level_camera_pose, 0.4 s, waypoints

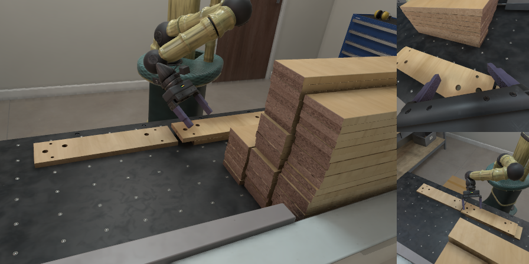R 51 465 881, 69 60 -42, -51 -1 -86, 110. Camera 1402, 5 51 86, 99 -10 0
R513616470569560458449499414110

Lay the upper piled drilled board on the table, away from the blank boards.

R526616477580559494492501400110
